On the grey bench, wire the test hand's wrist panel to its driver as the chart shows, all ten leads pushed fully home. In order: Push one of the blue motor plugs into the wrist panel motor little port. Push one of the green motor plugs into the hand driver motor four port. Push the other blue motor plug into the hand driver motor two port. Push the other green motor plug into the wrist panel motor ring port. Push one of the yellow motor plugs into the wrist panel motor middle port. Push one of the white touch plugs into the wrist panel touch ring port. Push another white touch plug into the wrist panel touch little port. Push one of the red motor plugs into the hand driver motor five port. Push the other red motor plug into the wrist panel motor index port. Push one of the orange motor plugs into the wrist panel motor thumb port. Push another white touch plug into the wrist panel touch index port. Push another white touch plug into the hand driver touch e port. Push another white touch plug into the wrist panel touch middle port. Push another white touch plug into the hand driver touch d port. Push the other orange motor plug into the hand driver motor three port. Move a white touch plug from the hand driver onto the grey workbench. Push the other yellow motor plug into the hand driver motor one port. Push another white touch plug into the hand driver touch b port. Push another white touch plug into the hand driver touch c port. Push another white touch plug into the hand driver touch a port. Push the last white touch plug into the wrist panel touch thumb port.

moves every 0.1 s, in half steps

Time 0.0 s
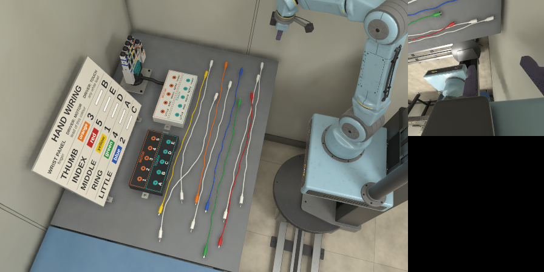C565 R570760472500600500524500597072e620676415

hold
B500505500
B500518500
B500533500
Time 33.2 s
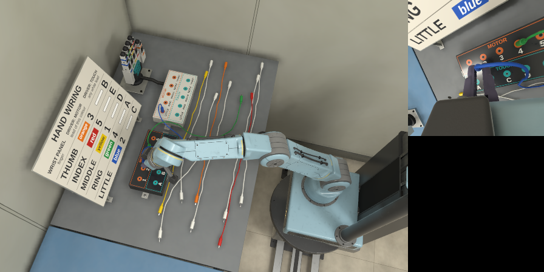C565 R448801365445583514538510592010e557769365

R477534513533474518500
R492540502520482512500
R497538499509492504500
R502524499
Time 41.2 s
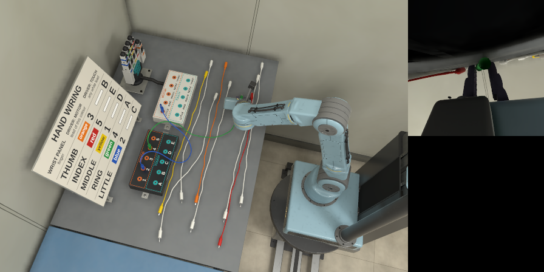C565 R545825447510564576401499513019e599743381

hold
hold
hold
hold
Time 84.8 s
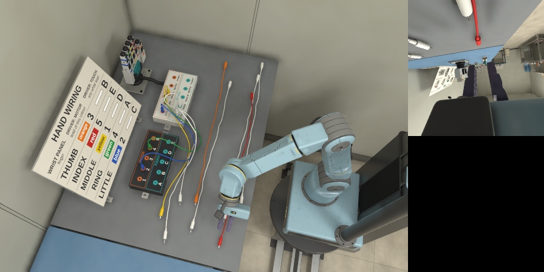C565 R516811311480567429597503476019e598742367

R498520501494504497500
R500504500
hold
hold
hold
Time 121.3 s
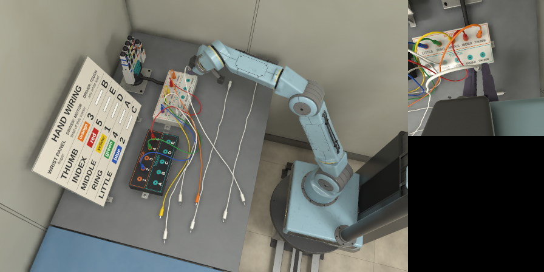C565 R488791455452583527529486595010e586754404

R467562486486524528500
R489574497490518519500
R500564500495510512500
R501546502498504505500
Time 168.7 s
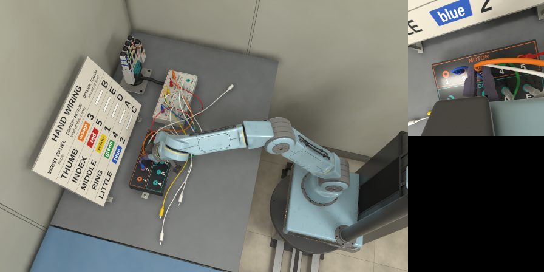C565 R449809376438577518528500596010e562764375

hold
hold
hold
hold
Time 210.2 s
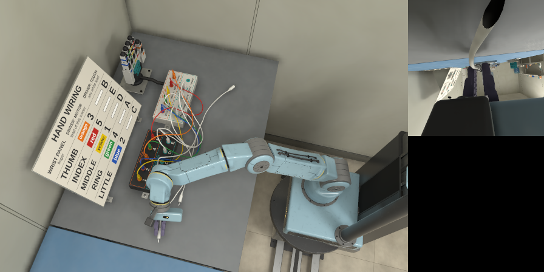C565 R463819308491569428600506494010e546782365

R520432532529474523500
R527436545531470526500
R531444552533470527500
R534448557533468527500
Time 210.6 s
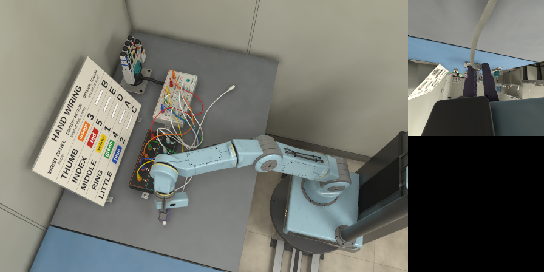C565 R468805317491582444595524519010e551775364

R534446557534468529500
R532448558534468529500
R533450555533468527500
R527456558533468527500
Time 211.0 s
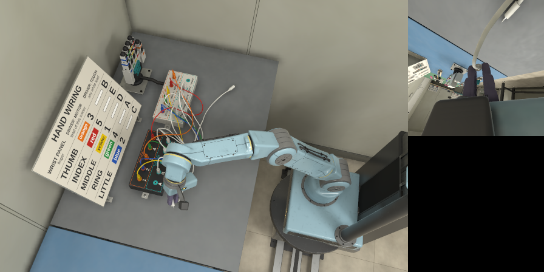C565 R475794330484591462580535549010e561765365

R519462560533470527500
R506472565533470527500
R496482566534468529500
R485494568533470527500
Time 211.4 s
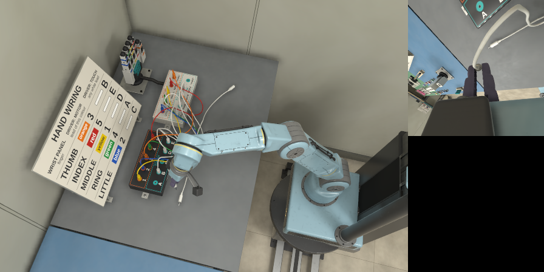C565 R476789344472594480558534574010e569758368

R479498569533470527500
R474500574534468529500
R475500571533468530500
R476500573533470530500
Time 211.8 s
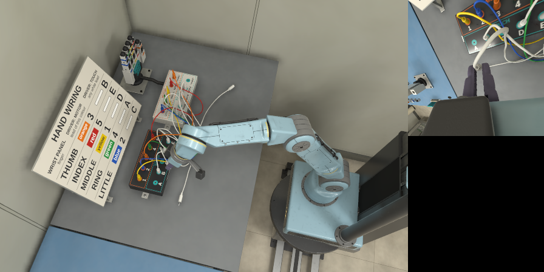C565 R471789359455589494532523592010e574754372

R475506571532470528500
R474524560531472526500
R473548547528474526500
R476566527522480520500
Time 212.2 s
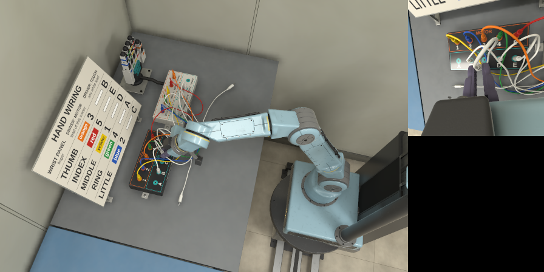C565 R466796372440580502509505599010e578752377

R481572511515486515500
R489562501508492507500
R496544502
R500522500501500502500
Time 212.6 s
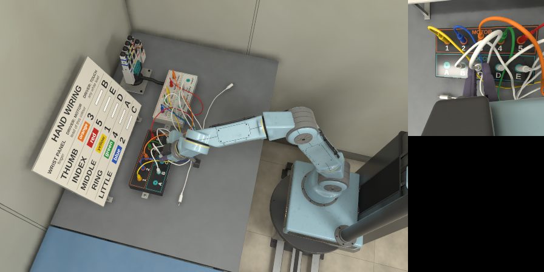C565 R464807372436577503504500600010e577753378

hold
hold
hold
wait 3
R499504498
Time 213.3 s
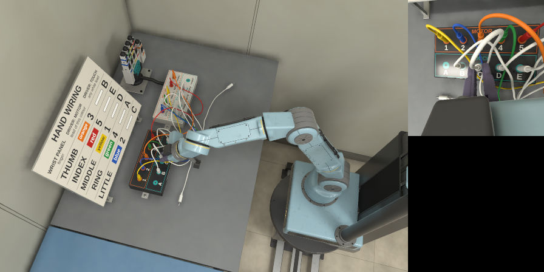C565 R464808372436577503504500600010e577753378

R499508498
R499510498501500497500
R499510503
R499506507
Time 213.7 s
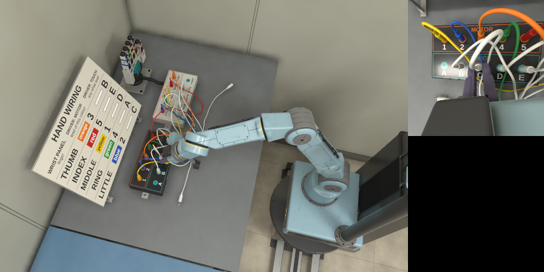C565 R464810372437577503504499600010e576753378

R499502514e500502516
R500500516
R499502514
hold
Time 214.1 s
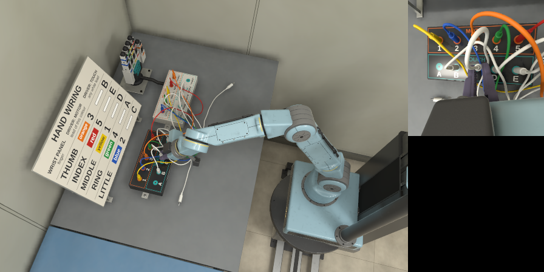C565 R463810375437577503504499600010e576754380

R500500500
R501498490
R500498484
R500500484
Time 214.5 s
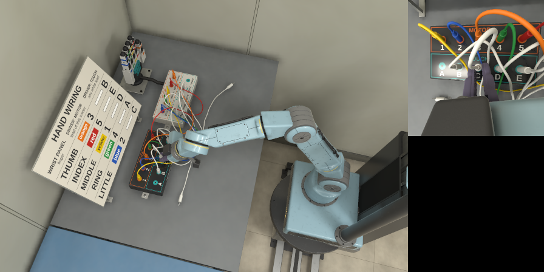C565 R463810373437577503504499600010e576753379

R500500491
hold
hold
R500504500
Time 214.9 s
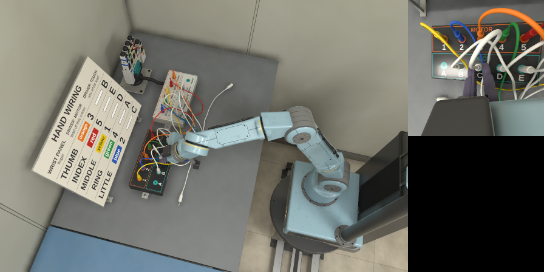C565 R463810372437577503504499600010e576753379

R500506500
R500508500
R500508500
R500508500
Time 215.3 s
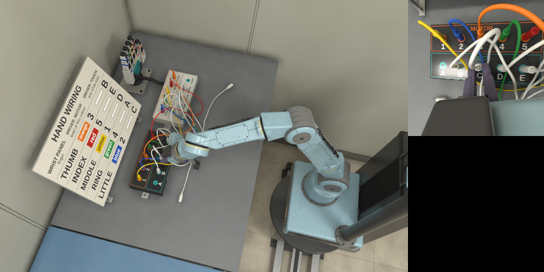C565 R464811372436577503504499600010e576753379

hold
hold
hold
hold
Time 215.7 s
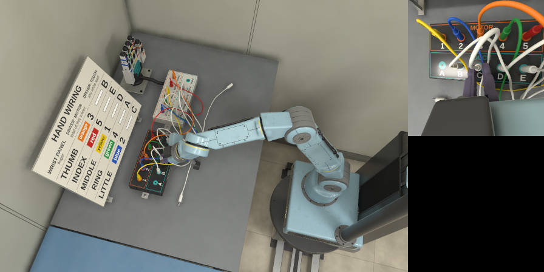C565 R464811372437577503504499600010e576753379

hold
R497512499
R497520499
R496528500
R496528500
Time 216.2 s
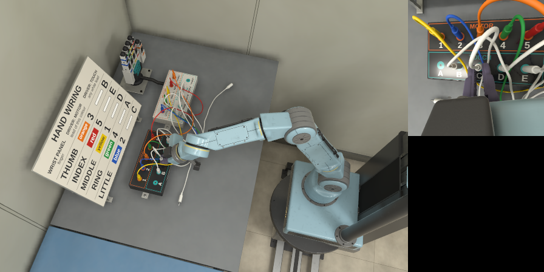C565 R464813372436577503504499600010e575754378

R496528500
hold
hold
R498508501
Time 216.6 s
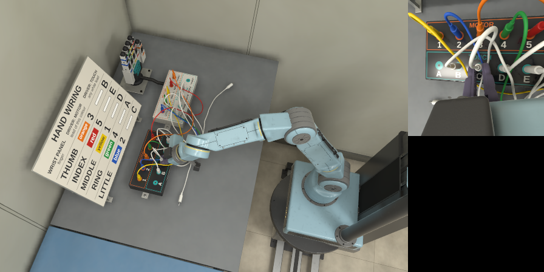C565 R464814372436576503504499600010e575754378

R498500501
R500498500499500498500
hold
hold
R500498500500500500510
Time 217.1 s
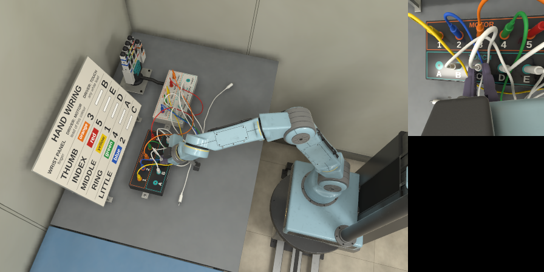C565 R464814372436577503504499600010e575754379

R500498500500500500509
hold
hold
R500500500
R501498497
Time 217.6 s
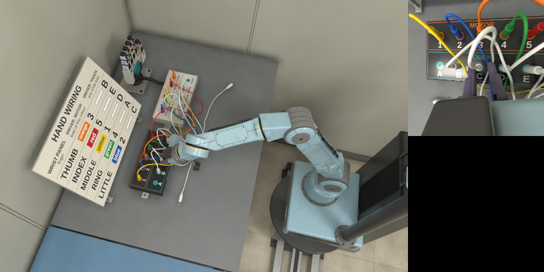C565 R464814372436577503504499600019e575754379

R509486495
R520468496
R531450499496504497500
R540434498489510492500
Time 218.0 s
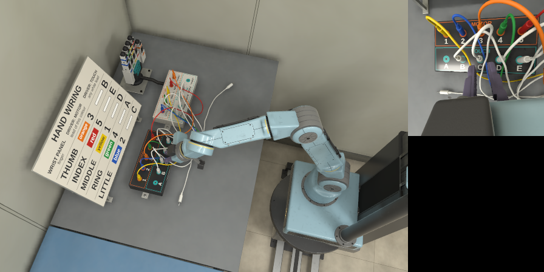C565 R469805371438578503506501600019e580751378

R543428495481518486500
R541434491472526479500
R531454485468530474500
R519476480465532474500
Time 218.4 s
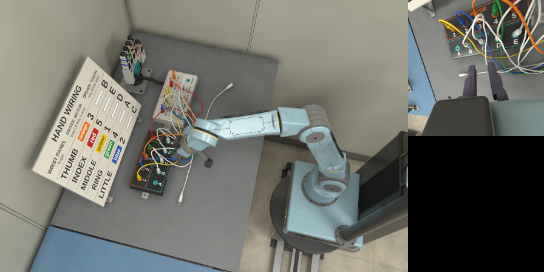C565 R476793369448585498524517596019e584748377

R510496476465534474500
R508500473465534474500
R508500473465532474500
R506500478464532472500
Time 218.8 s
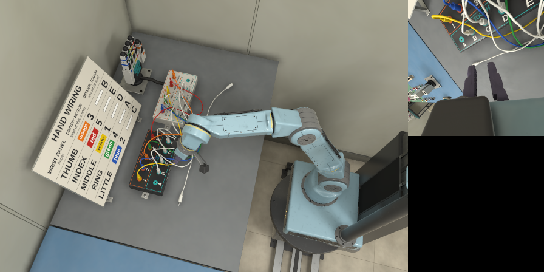C565 R478792363465592484554534577019e579751377

R507502476467532473500
R507506476467534473500
R505510477465534474500
R503516480466532475500
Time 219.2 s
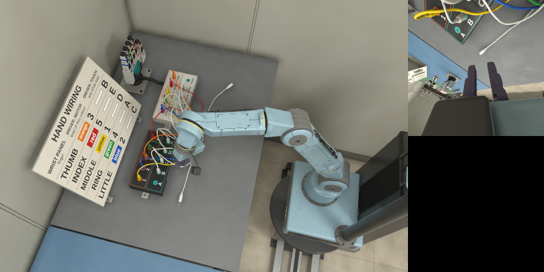C565 R480794358477592468578537550019e573755378

R502522478465532474500
R502524478465532474500
R501526481466532475500
R501528481466532475500
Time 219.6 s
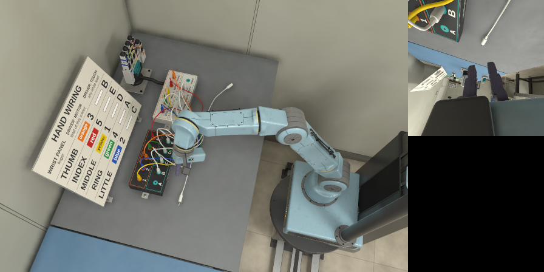C565 R480799354483585449593530519019e571757380

R501526481466532475500
R502526478465532474500
R501530481468530474500
R501542486468530474500
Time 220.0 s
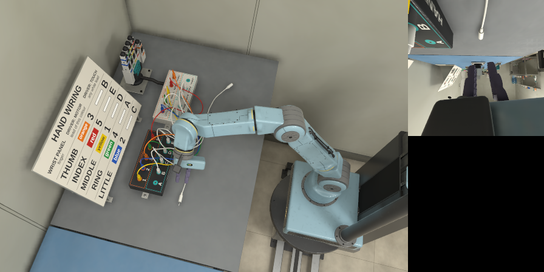C565 R480806349484573433599512490019e570758383

R501550490471528480500
R501548497478520485500
R500536500488512491500
R498518501495506496500
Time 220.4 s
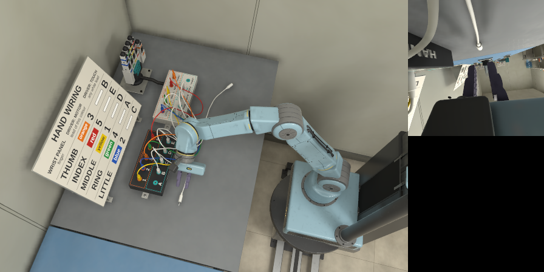C565 R480815349481565426597500476019e569760385

hold
hold
hold
hold
R499512487500498500500
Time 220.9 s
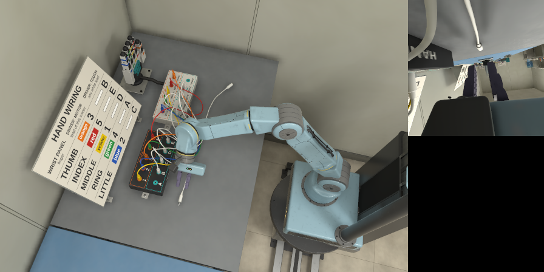C565 R480815349481565426597500475019e569760385

R497524474500496500500e489510501
R496530468500496500500
R496528472500496500500
R496526477
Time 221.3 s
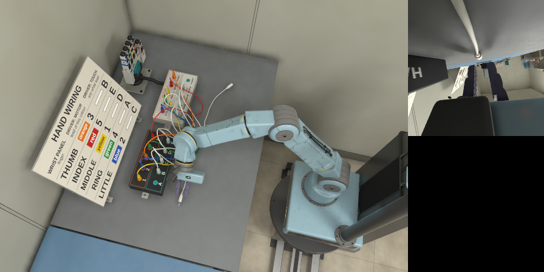C565 R479821342484565425598500479019e566762385

R497524486
R500520496
R499520498
R500512500
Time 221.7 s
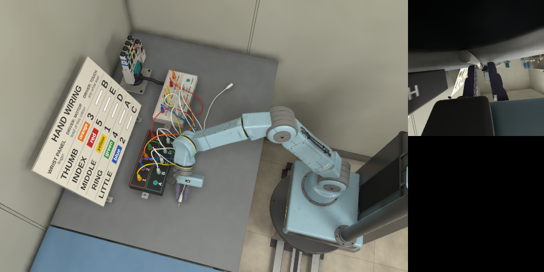C565 R479825341484565425598500479019e564763384

hold
hold
R500502500500500500481
hold
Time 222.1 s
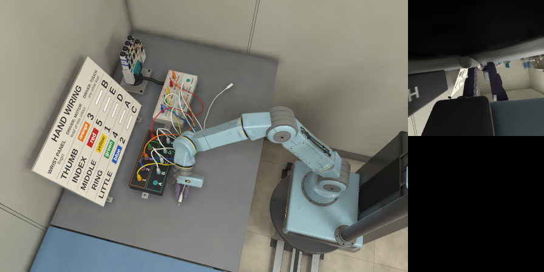C565 R479826341484564425598500479017e564763384

hold
hold
hold
hold
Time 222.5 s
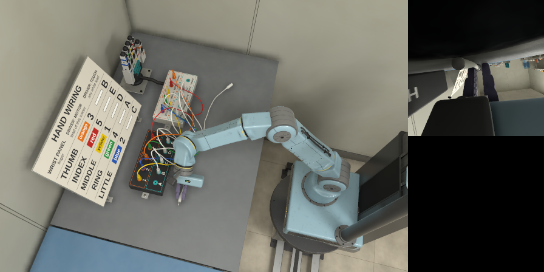C565 R479826341484564425598500479010e564763384

hold
hold
R498476501506496506500
R498450501513488511500
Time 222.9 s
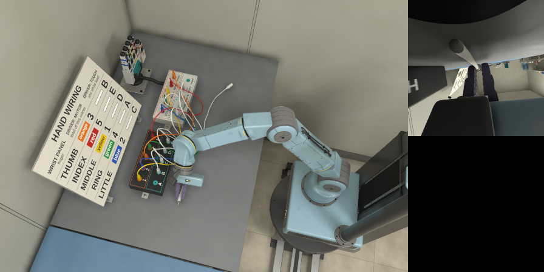C565 R479822341484566427598503481010e565763384

R498432501523478517500
R495432503530472522500
R494436506532470526500
R492444507533468527500
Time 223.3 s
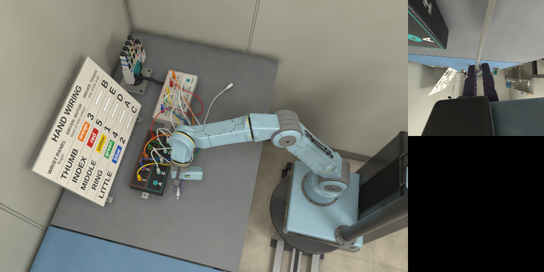C565 R478808342486578440598521505010e567760379

R490448508535468526500
R489448506535468526500
R491448505535468526500
R490452508533468527500
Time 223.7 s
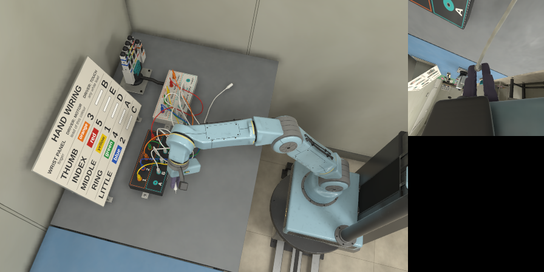C565 R476798343483588455589533532010e566760374

R490454508533468527500
R487460509533468527500
R482472510535468526500
R476484511535468526500
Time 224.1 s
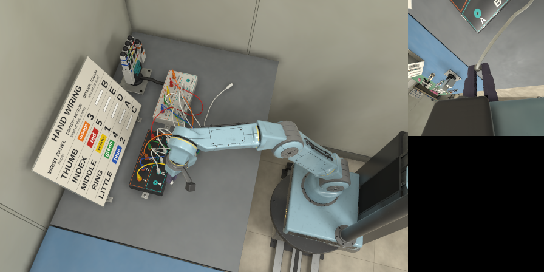C565 R473789345474593473570537561010e566760370

R474494510532468526500
R471498514533468527500
R471502514533468527500
R471500514535468526500
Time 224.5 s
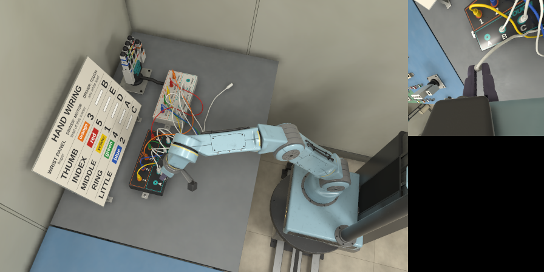C565 R466789348459591490541528587010e566760367

R470500512535468526500
R472504511533468527500
R473524513532468528500
R476544511530472525500
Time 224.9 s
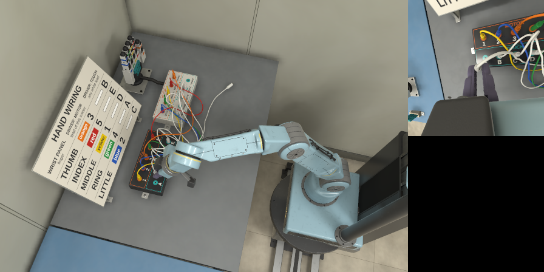C565 R460793351443582500514510598010e569758367

R482564505524478519500
R490572503517484514500
R495566503509492509500
R498544501502498504500
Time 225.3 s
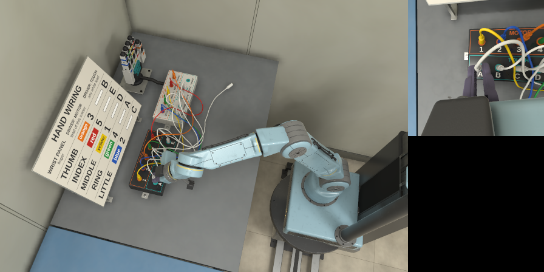C565 R458805352436577503504500600010e571756368

R500522500
R501508502500500500500
R500502500
hold
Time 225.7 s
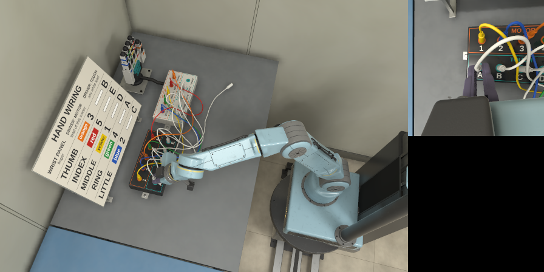C565 R458808352436576502504500600010e571757368

hold
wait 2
R500504500
R500510500502500499500
R500512500
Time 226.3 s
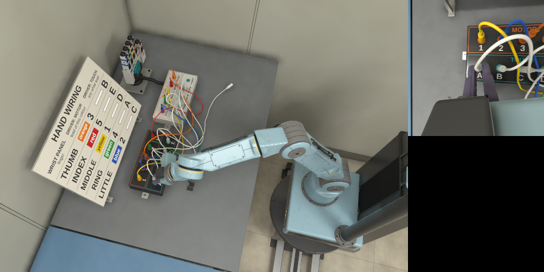C565 R458809352436577503504499600010e570757368

R500510500
R500508500
R500506500
R500506500
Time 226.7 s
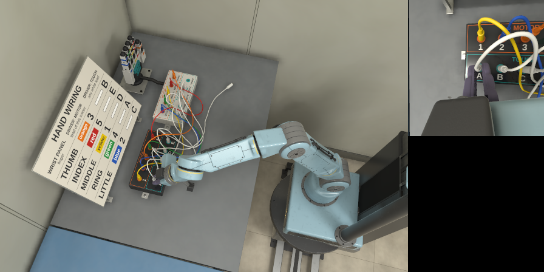C565 R458811352436577503504499600010e570757368

R500508500
hold
hold
hold
R498512501
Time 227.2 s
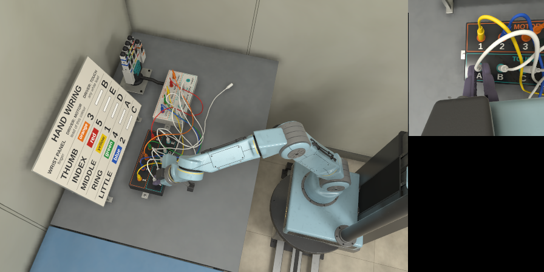C565 R458811352436577503504499600010e570757368

R498522501
R497528499
R496528500
R496528500
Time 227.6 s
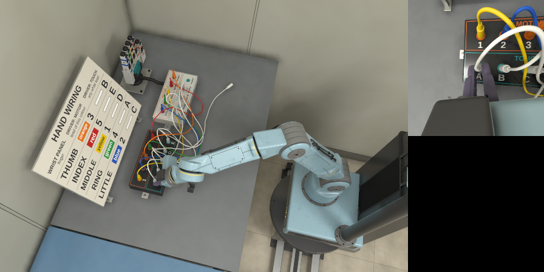C565 R458814352435576503504499600010e570757367

hold
hold
R498508501
R500500500
R500498500
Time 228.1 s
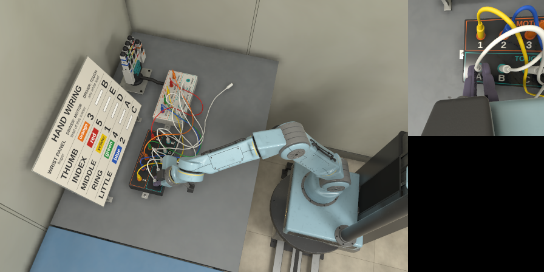C565 R458814352435576503504499600010e570757367

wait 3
R500496500
hold
hold
R500496500500500500510
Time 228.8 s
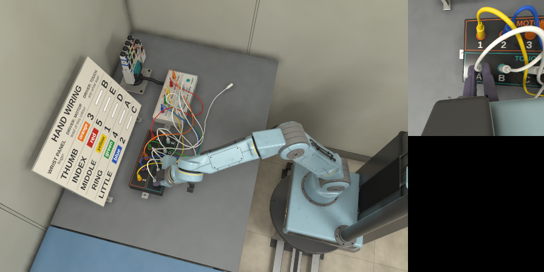C565 R458814352436577503504499600010e569757367

R500496500500500500509
hold
hold
R502500499
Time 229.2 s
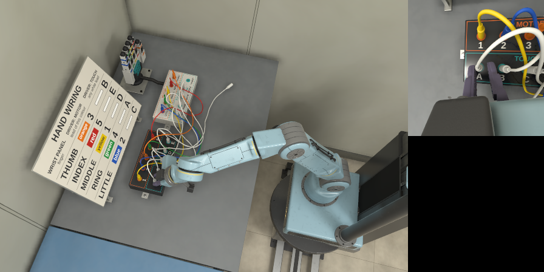C565 R458813352436577503504499600019e570757367

R503498496
R509488495
R519470497
R531450499503498496500
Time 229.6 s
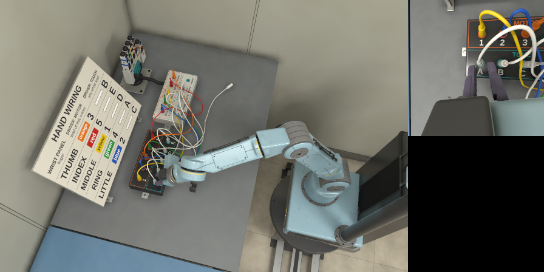C565 R461809351437577503504499600019e572756367

R540436498503496489500
R549432510507492480500
R558436530510488469500
R559452557512486464500
